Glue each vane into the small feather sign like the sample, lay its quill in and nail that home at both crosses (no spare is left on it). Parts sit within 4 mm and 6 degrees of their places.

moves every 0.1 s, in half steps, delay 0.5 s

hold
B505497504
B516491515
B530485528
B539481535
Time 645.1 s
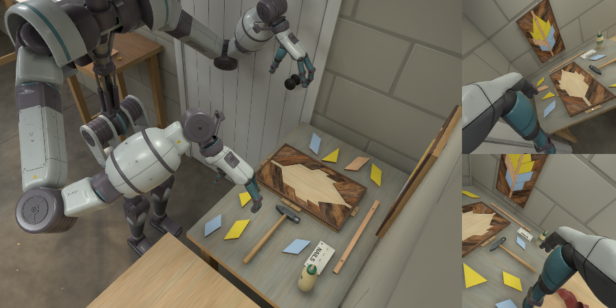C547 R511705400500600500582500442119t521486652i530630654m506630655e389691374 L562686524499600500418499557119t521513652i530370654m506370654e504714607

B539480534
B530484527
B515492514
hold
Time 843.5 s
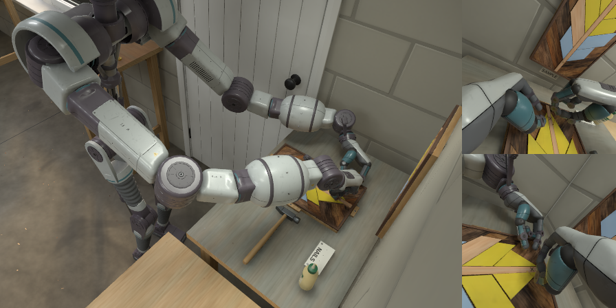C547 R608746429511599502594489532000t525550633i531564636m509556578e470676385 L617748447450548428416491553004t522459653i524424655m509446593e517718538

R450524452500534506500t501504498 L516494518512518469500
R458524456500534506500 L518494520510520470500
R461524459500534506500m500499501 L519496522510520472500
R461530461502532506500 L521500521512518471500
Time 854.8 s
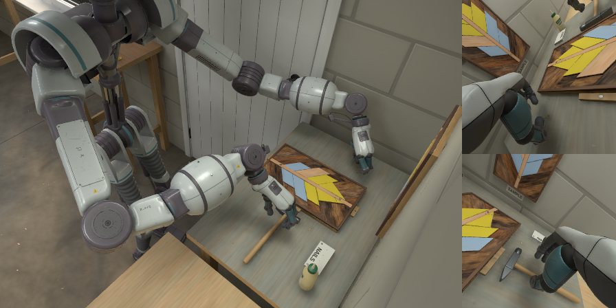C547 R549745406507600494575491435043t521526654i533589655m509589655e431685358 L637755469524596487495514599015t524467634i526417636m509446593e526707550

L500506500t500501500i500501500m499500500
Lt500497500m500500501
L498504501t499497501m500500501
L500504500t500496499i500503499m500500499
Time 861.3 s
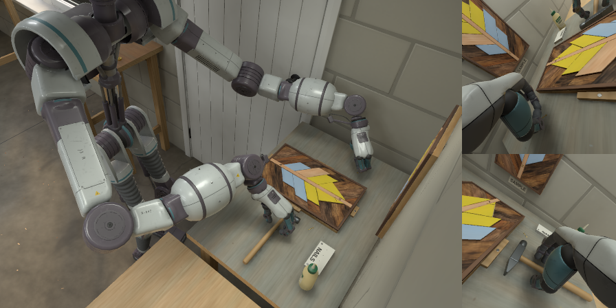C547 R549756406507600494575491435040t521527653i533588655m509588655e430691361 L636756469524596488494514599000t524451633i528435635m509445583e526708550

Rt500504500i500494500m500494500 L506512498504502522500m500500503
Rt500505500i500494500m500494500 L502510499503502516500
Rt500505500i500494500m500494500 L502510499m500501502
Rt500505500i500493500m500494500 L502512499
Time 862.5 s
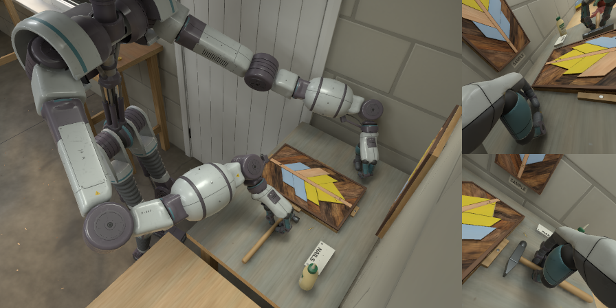C547 R549756406507600494575491435012t521540654i534571655m509574654e430691361 L637763469498599489494510599003t524459633i527425635m509446593e538689534

Rt504534485i496481492m499485493
Lt500499501i500502500
Lt500496500i500505500
hold
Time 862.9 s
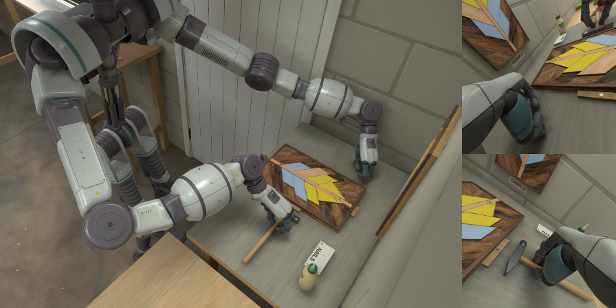C547 R549756406507600494575491435007t521544653i534571655m509572653e430691361 L637764469498599489494510599003t524459633i527425635m509446593e538688533

Lt500496500i501505500
Li501505500
Lt500497501i501505500
Lt500497501i500503500
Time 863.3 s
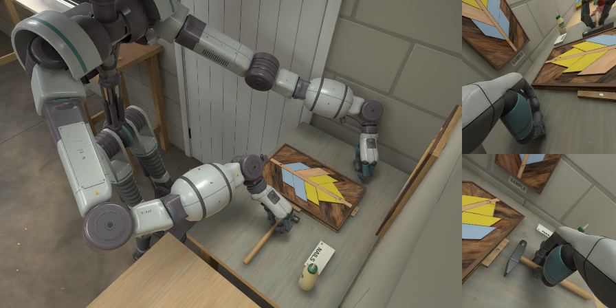C547 R549756406507600494575491435006t521544653i534570654m509572653e430691361 L637764469498599490494510599001t524457633i527427635m509446593e538688533

Lt500497500
Lt500496500
Lt500499499i500502499m500500499
Lt501498498i501504498m500501496
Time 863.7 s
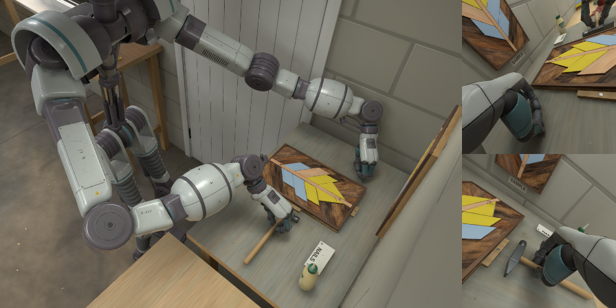C547 R549756406507600494575491435006t521544653i534570654m509572653e430691361 L637764469498599490494510599000t524453633i528434635m509445593e538688533

hold
Lm500500496
Lm500500496
Lm500500496
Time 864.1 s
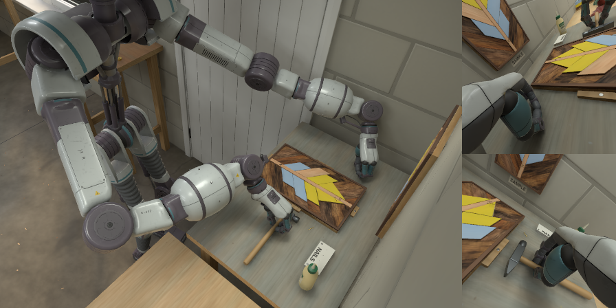C547 R549756406507600494575491435006t521544653i534570654m509572653e430691361 L637764469498599490494510599000t524451633i528434636m509445593e538688533

Lm500500496
Lm500500496
hold
L500498500m500499497
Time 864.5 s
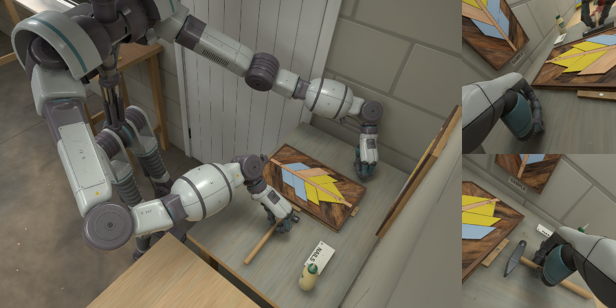C547 R549756406507600494575491435006t521544653i534570654m509572653e430691361 L637764469498599490494510599000t524451632i528436635m509446587e538688533

L500494500
L500488500
L500482500
L500480500
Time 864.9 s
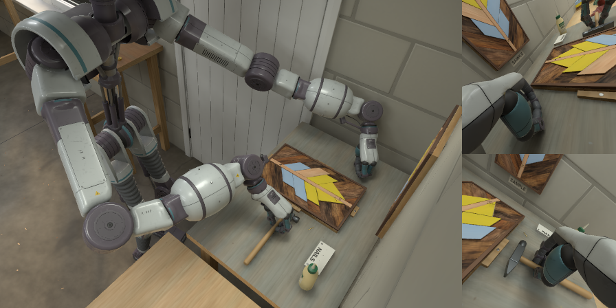C547 R549756406507600494575491435006t521544653i534570654m509572653e430691361 L637764469498599490494510599000t524451632i528436635m509446583e538688533

L500482500
L500482500
L500480500
hold
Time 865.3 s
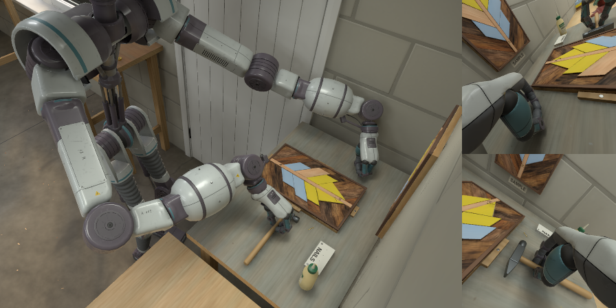C547 R549756406507600494575491435006t521544653i534570654m509572653e430691361 L637762469498599490494510599000t524451632i528436635m509445581e538689535

hold
hold
L499500498
R500498500e503492495 L498498499499498502500
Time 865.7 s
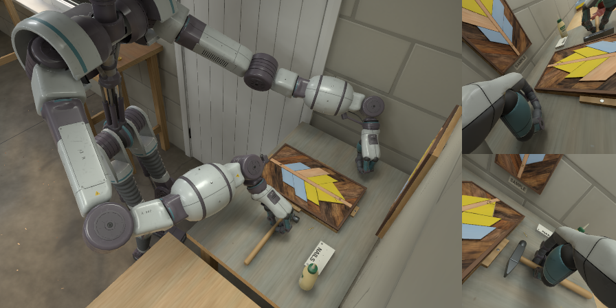C547 R549756406507600494575491435006t521544653i534570654m509572653e430691361 L638757469499599490494510599000t524451632i528436635m509445581e537690536

R501478502 L486496502495492506500
R499454504 L472492504493486511500
R500438515506506505500t505533486i496480492 L459486508489482518500
R501438525514512511500 L450482508485478521500e462556553
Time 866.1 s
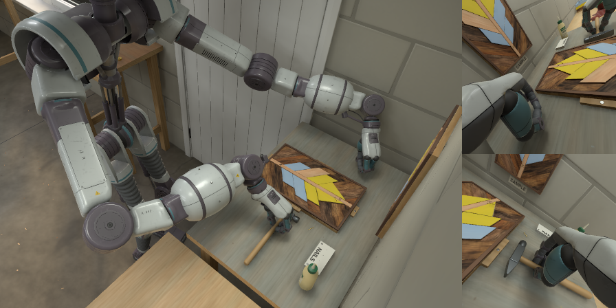C547 R549756406507600494575491435006t521544653i534570654m509572653e430691361 L637757469498599490494510599000t524451632i528436635m509445581e537690537

R501442533520518517500 L446490508486476523500e456560555
R503442537520520519500 L446492508486476523500
R502444541520522519500e550488521 L448492507484476524500
R502446541523522520500e549488523 L447492505484476524500
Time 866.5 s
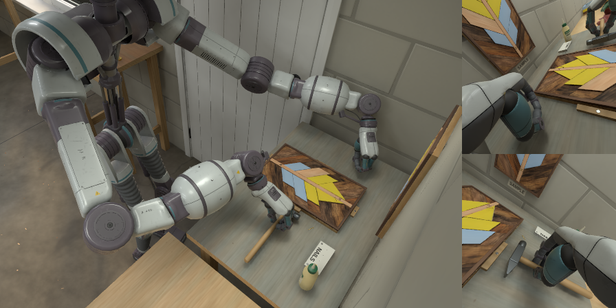C547 R548748407506600495574493433006t521544653i533570654m509572653e431688360 L632754469492598484484514598000t524451632i528436635m509445581e533699543

R502450543523522520500e547492526 L445492506484474524500
R500456544522520518500e544498529 L444494508484474524500
R499466544522520518500e537502527 L444496508484476524500
R500472542524522516500e530492518 L446494508484476524500
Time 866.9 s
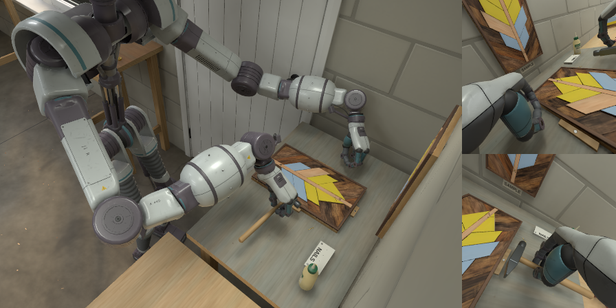C547 R548737415494599510563512424006t521544653i533570655m509572653e440685363 L620751470481594472464520591000t524451632i528436635m509445581e523712554

R499480538525522513500e521482506 L445498506486476523500
R500484534526520511500e512480498 L443500506486476523500
R498490536528520508500i497480491m498486494e507486496 L441500505484476524500
R496494537528522508500e501504502 L442500507483476522500
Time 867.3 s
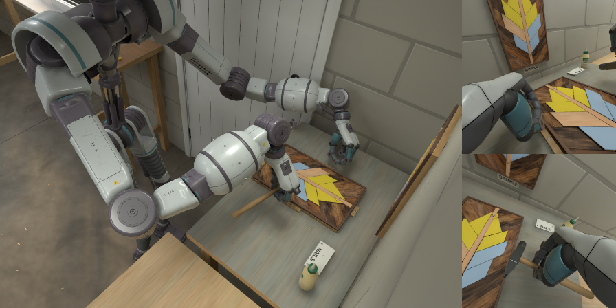C547 R547727425483594528548533419006t521544653i533570655m509572653e448685368 L608749471472586457444522580000t524451632i528436635m509445581e510723561

R497498538528522508500e497522511 L442504507486476523500
R497500540528520508500e494530516 L443502504486476523500
R495504541528520508500e492534517 L442504507486476523500
R495506541528522510500e491538517 L440506508483476522500
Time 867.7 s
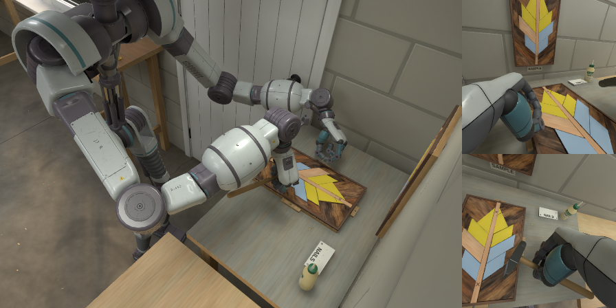C547 R547724434481586548532552421006t521544653i533570655m509572654e451681369 L596748471468576443427519566000t524451632i528436635m509445581e496733566

R495506545528522510500e491540517 L439508506483476522500
R495506547528520508500e487540519 L441506505486476523500
R494506543528520504500e477544515 L441508505486476523500
R495506539529522500500e468544512 L441508505485476521500e412518505
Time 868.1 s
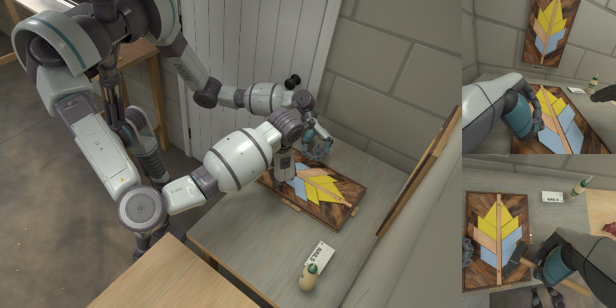C547 R546724444485573567516569429006t521544653i535569655m508572654e450687372 L584747472469564430414512549000t524451632i528436635m509445581e478741569

R492512536529522500500 L439514506485478521500e416510527
R492508536529520498500 L443510504485478521500e424504533
R492508538529520498500 L453510504489482518500e438502525
R493510540529522498500 L465508502491488513500e455500518
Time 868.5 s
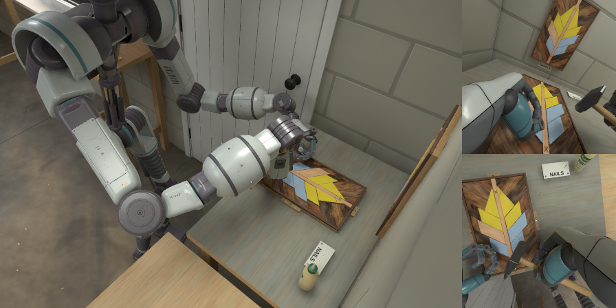C547 R545724454493556582501582443006t521544653i535569655m508572654e448696376 L572748473474550418405502531000t524451632i528436635m509445581e459748568

R495510539529522498500 L484504501495494506500e478500509
R494508537529520498500 Le493500504
R495510531522516498500 L500502500
R497506524516512497500
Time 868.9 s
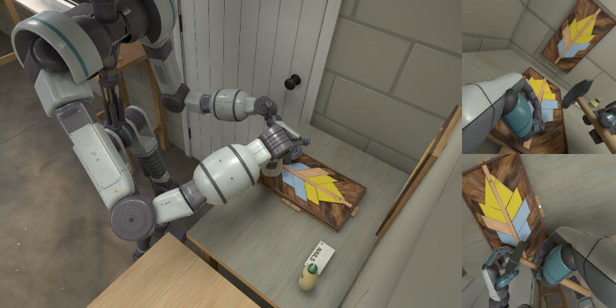C547 R544726463507538592494593463006t521544653i535569655m508572654e439706379 L560750474481539410402490516000t524451632i528436635m509445581e442749573

R498500513508506500500
Rt507533486i495480491
hold
hold
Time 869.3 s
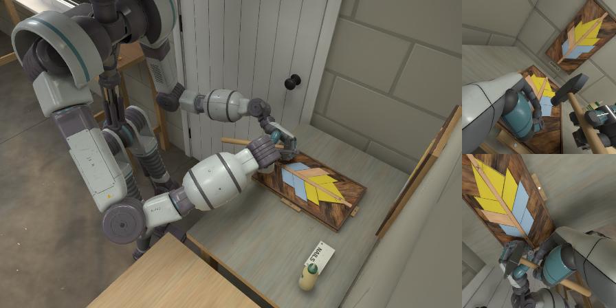C547 R544727471521519596491598482006t521544653i535569655m508572654e430716383 L558750474483536408402487513000t524451632i528436635m509445581e439749574

R500500500 L501508498496500493500
L501512496492500486500e497496520
L500514494489500484500e502492535
L501514496490500488500e505490532
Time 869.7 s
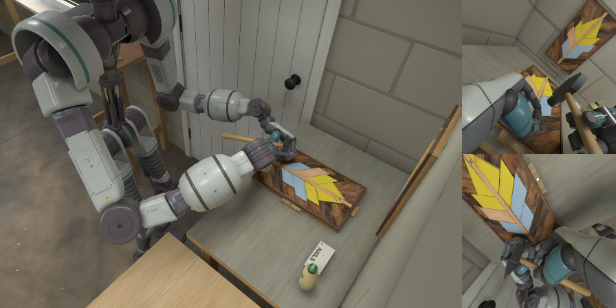C547 R544727472524516596491599486006t521544653i535569654m508572654e429718384 L558750474483536408402488513000t524451632i528436635m509445581e439749574

L501508498494500493500e503494518
L499502498497500497500
hold
L500498500
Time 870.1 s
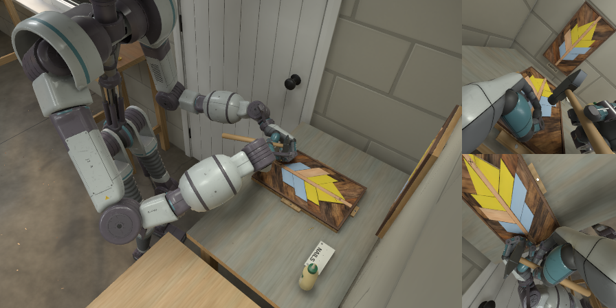C547 R544727472524516596491599486006t521544653i535569654m508572654e429718384 L558752473486533407401496514000t524451632i528436635m509445581e439749578

Ri494479490
L500504500
L500506500
L500506500502500499500
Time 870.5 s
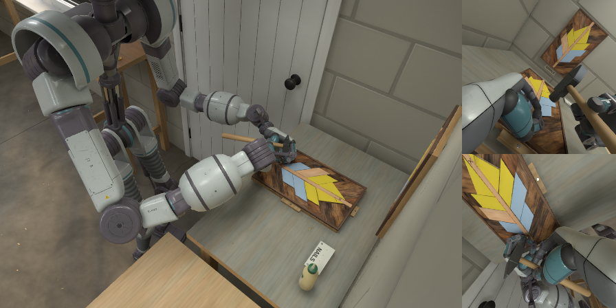C547 R544727473524516596491599486006t521544653i535569654m508572654e429718384 L558753472487531406401500514000t524451632i528436635m509445581e440748580

L500504500506500500500
L500502500508500500500
L501502502508500498500t500499500m500500501
L499504502508500498500m500500502
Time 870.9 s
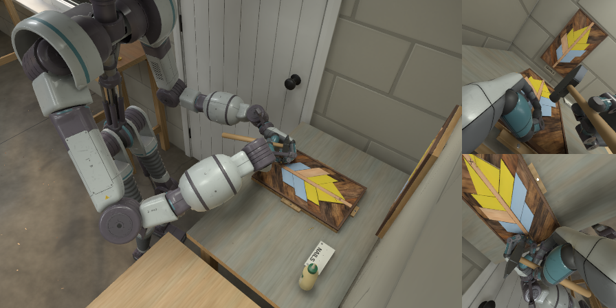C547 R544727473524516596491599486006t521544653i534569654m508572654e429718384 L558754472487531406401500514000t524451632i528436635m509445581e440748580

L501504502508500500500i500501500m500500503
L501504502508500500500i500501500
L501504502510500499500m500500502
L501504502510500499500t500498499
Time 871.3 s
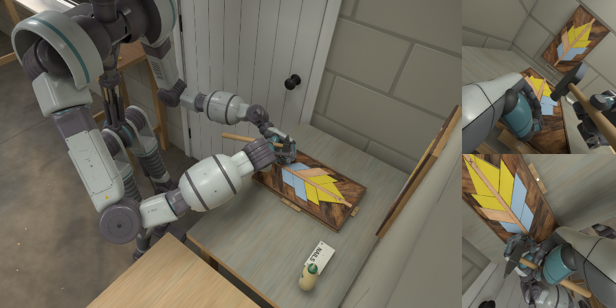C547 R544727472524516596491599486006t521544653i534569654m508572654e429718384 L559755472487536408401500514000t524451632i528436635m509445581e440748580

L501504502510500499500t500497499i500501499
L501504502508500500500i500502499
L501506502508500500500m500500499
Lt500497499m500500498
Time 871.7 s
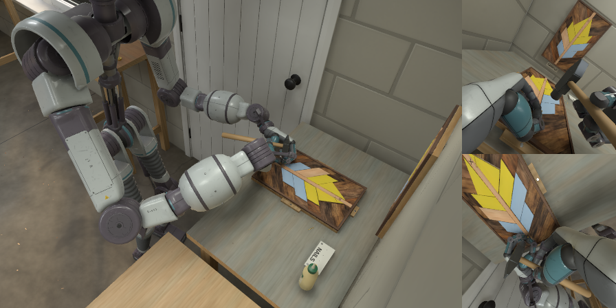C547 R544727472524516596491599486006t521544653i534569654m508572654e429718384 L558755473487542410401500514000t524452633i528437635m509445584e441748581

L499504504
Lm500500498
L501504502
hold
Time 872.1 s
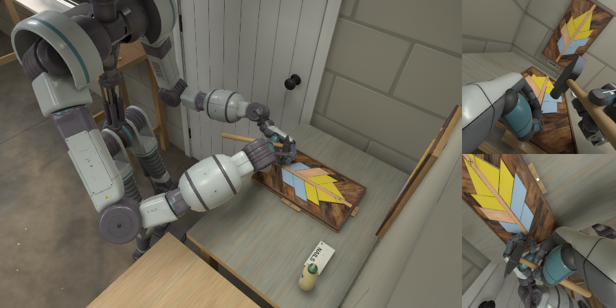C547 R544727472524516596491599486006t521544653i534569654m508572654e429718384 L559756473488548413401500514000t524451633i528437635m509445584e442748580

hold
L496498499
Rt506532486i495478489 L493492496
L492488494
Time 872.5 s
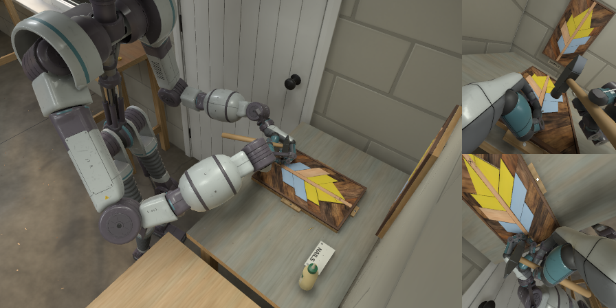C547 R544727473524516596491599486006t521544653i534569654m508572654e429718384 L559756474488549414401500514000t524451633i528437635m509445582e442747581

L489486493
L488492493
Rt506535486 L487498491
L487500491
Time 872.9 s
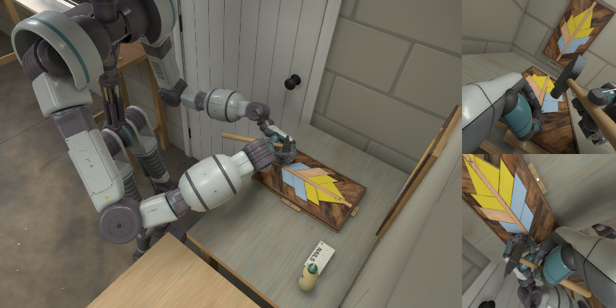C547 R544727473524516596491599486006t522544653i536568654m508572654e429718384 L558756473488549414401499514000t524451633i528437635m509445581e441748581

L489502491
L492506494
Rt507535485i489481490 L498508499
L501508504
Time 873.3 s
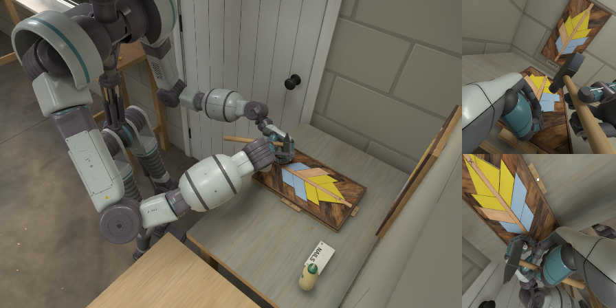C547 R544727472524516596491599486006t521542653i540565653m508572654e429718384 L556754472488549413401499514000t524451633i528437635m509445581e439748580

L504504507
L506500507
L506498507
L506500507
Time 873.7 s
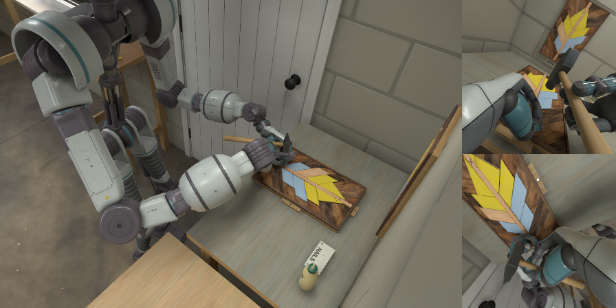C547 R544727472524516596491599486006t521542653i539565653m508572654e429718384 L554755471488549413401500514000t524451633i528437635m509445581e438748579

Rt508535485i490479489 L504500507
L504500507
L504500507
Rt509535485i498480491m500488494
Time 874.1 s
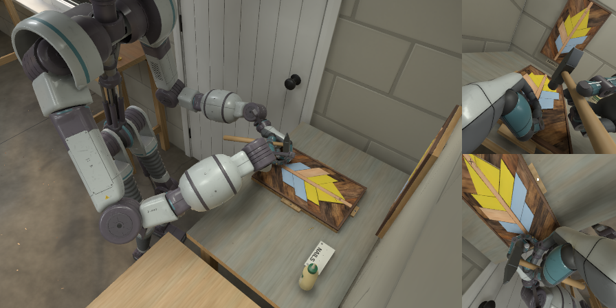C547 R544727472524516596491599486006t521542653i539565653m508572654e429718384 L555755472488549413401500514000t524451633i528437635m509445581e439748580

L502500501
hold
Rt506535485m499491495
hold
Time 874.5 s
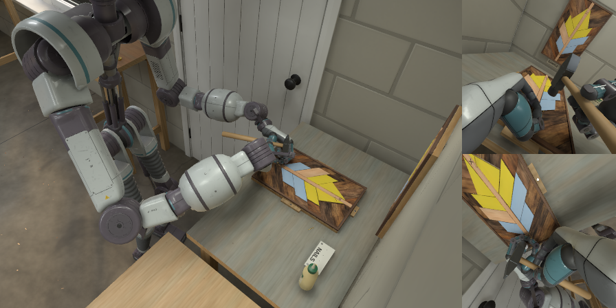C547 R544727472524516596491599486006t522542653i529568654m508569653e429718384 L556755473488548413401499514000t524451633i528437635m509445581e440748581

hold
R482500482
R464502463 L499496498
R447504443 L499476490502500499500
